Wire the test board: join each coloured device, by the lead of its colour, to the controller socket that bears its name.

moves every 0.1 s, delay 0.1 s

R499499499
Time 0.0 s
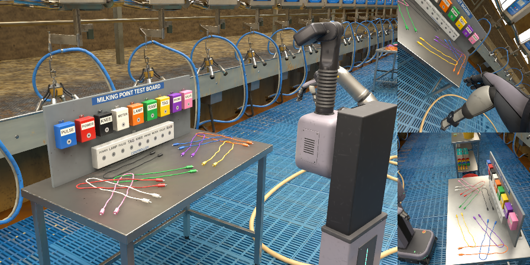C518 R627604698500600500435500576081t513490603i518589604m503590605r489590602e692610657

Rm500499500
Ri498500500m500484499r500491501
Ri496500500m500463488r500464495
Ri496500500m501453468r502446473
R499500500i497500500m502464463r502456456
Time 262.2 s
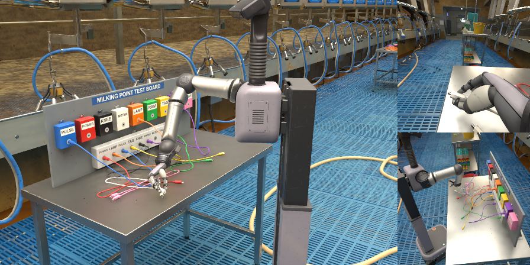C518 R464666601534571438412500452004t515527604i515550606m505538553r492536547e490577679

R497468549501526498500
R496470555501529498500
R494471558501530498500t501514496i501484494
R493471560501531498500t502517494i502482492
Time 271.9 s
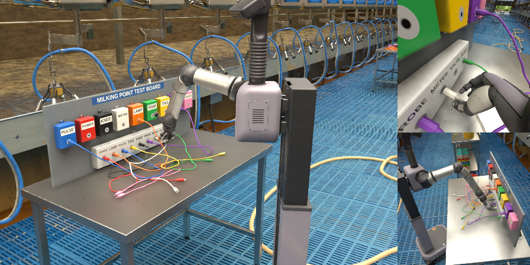C518 R452666748439575524557521579008t512524604i513554606m506536562r492534555e492570682

R500499497t500504500i500494500
R500499497t500499500i501494500
Ri501494500
Ri501494499
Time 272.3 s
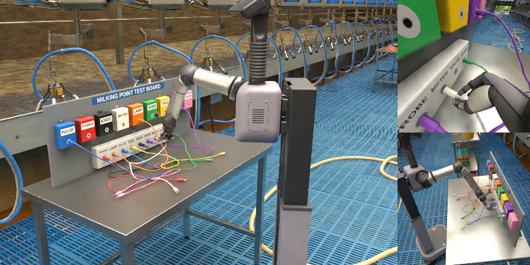C518 R452666747439575525557521579003t512526604i514547606m506536562r492534555e492570681

R500499499t500502500i500497499
Rt501507498i501494497m500501499r500500499
Rm500500497r500500497
Rt501504499i501496499
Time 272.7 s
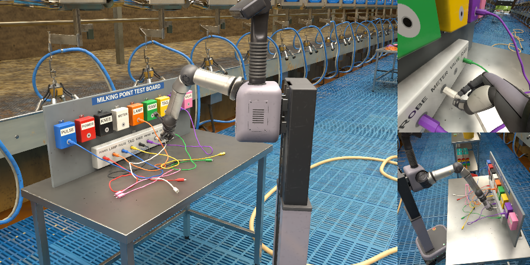C518 R451666747439575524557521579000t513528604i514545605m506537561r492534554e492570681

Rm500500497
Rr500501498
Rm500501498
Rt500504499
Rt500505499i500495498r500500499
Rt500506499m500500499
Rt501508498i502492497r500500499
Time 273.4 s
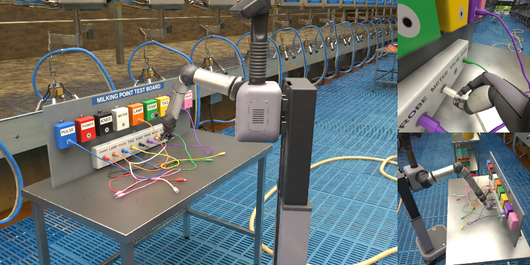C518 R452666747439575525557521579000t513528604i514544605m506537557r492535550e492570681

R499499500t502514495i503486494m500500498r500501499
R499499501t502519493i504481491m500500498r500501498
R498498503m500500498
R497498503m500500498r500501498
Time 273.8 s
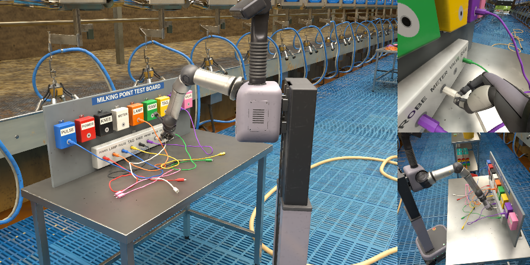C518 R452666747439575525558521579000t512531603i514542604m506537555r492536549e492570682

R495498503
R492498503
R489497503m500501499
R487497504
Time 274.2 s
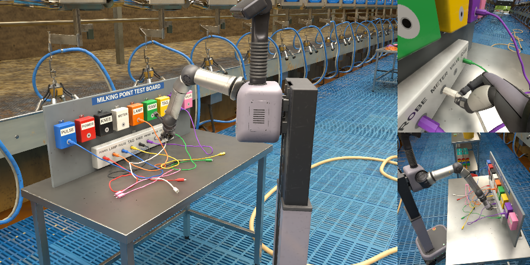C518 R452666748439576525558521579000t512532603i514541604m506538553r492536548e493570683

R486497504
R485497505
R485498505501499501500
R487498505
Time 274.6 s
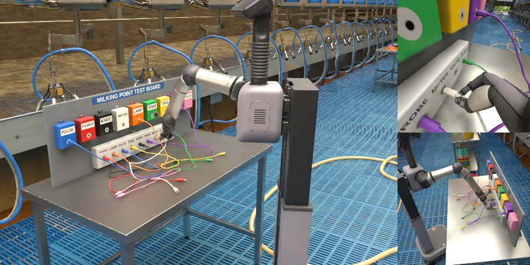C518 R451666747440576525558520579000t511533603i514541604m506538553r492536548e493571684

R492500504
R498501503
R499501502
hold
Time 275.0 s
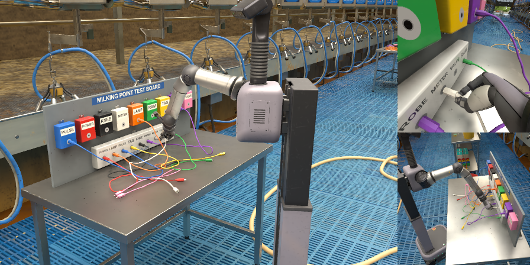C518 R452666748439575525558520579000t512533603i514541604m506538553r492536548e492570682

hold
hold
hold
R498499500t503513495i503487494
R500498499t502505498i501498498m500499504r500498503
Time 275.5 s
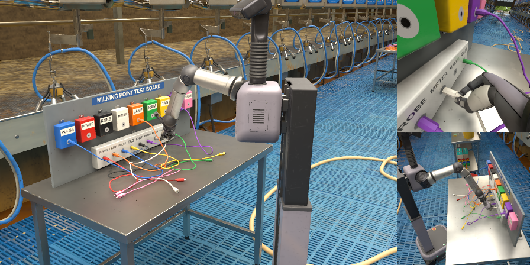C518 R452666748439575525558521579000t512533603i514540604m506538553r492536548e492570682

Rt501494501i499510501m500498508r500499504
R499498500t500491501i498514501m500499506r500497506
Rt500490501i498515501m499500505r500499506
Rt501492501i499510501
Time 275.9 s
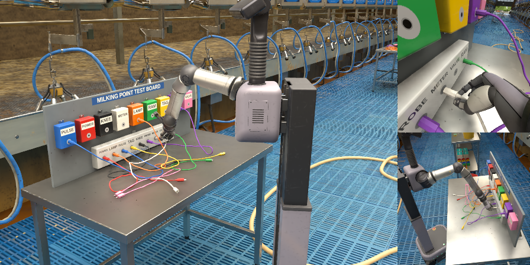C518 R451666748439575525557520579007t512525604i513553605m506537560r492533554e492570682

Rt501497501i500503501
Rt500501500m500500501
Rt500502500i500498500
Rt500506500i500495500
R502498498i500494500e499499496
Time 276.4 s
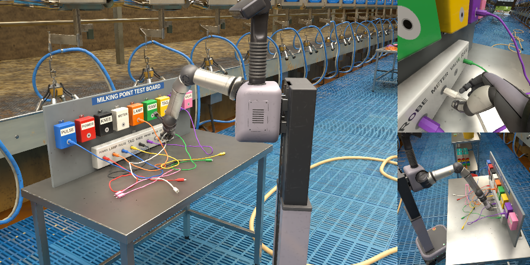C518 R451666748439575525557520579009t513524605i513555606m505537562r492534556e492570682

R502497497t500505500i500494500e499498496
Rt500500499i501494500e499499497
Rt500499500i501494500
Ri501494500
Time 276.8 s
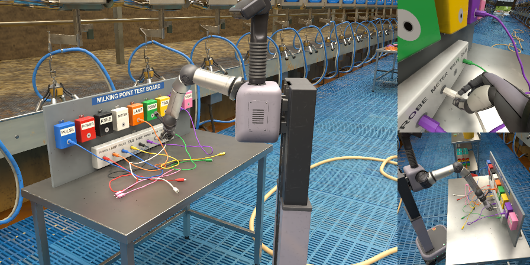C518 R452665747439575525557520579003t513527604i514548606m505537562r492534556e492570680

Rt500501500i500496499
Rt501506498i501494497m500500499r500500498
R499499499m500500497
Ri501496499r500500497
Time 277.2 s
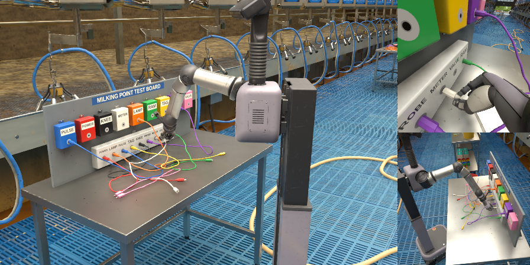C518 R452666747439575525557520579000t513528604i514545605m505537560r492534554e492570680

Rt500504499m500500497
R500498500r500500498
Rt500504499m500500498r500501498
Rt500505499i500495498
Rt501506499i501494498m500500498r500501498
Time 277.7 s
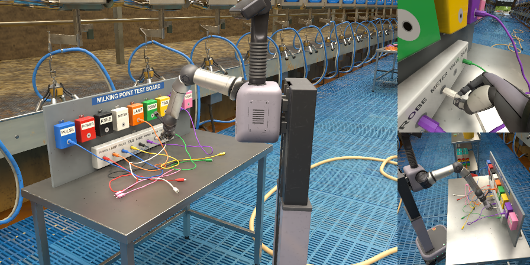C518 R452665747439575525557520579000t513529604i514544605m505537557r492535550e492570681

Rt501507499i501493498
Rt501509498i502491497r500500498
R499499500t502516494i503485493m500500499
R499500501t502520492i504480490m500501498r500501498
R498500502t502520492
R497500502m500500498
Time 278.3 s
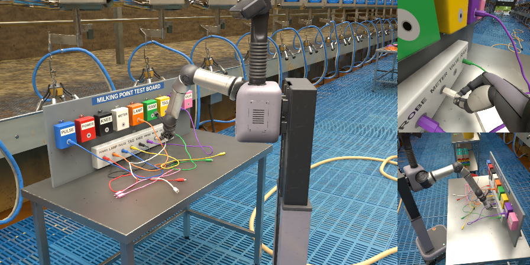C518 R452666747439575525557520579000t512531604i514542605m505538555r492536548e492570681

R494498502r500500499
R491498503m500500499
R488497503
R486497504
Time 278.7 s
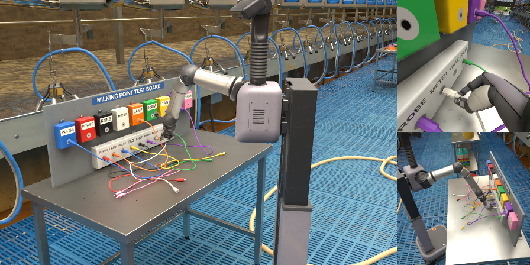C518 R452666748439576525558520579000t511532603i514541604m505538553r492536547e492570682

R485497504
R484497505
hold
R485499504
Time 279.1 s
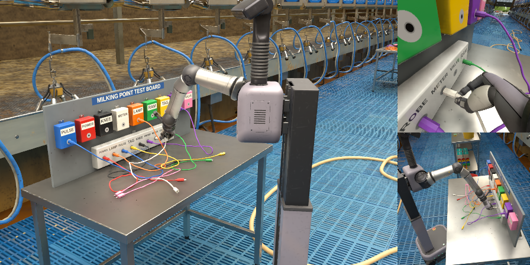C518 R452665748440576525558520579000t511532603i514542605m505538553r492536547e493570683

R491500503
R497501502
R498502502500499501500
R498501502
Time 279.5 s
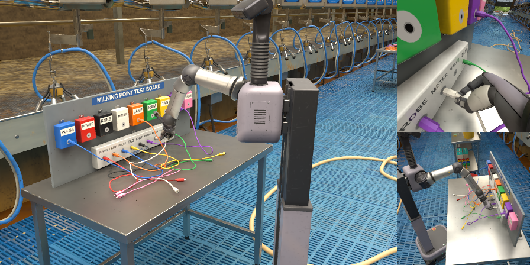C518 R452665748439576525558520579000t512532603i514541604m505538553r492536547e492570682

hold
hold
hold
R498499500t503515494i503486493
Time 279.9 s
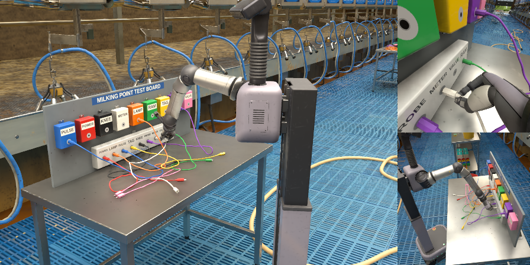C518 R452666748439576524558521579000t512532603i514541604m505538553r492536547e492570682

R500499498t502506498i501497498m500499504r500499503e497500493
Rt501495501i499509501m500500506r500498506
R499499500t500491501i498514501m500499508r500499505
Rt500490501i498514501r500499505
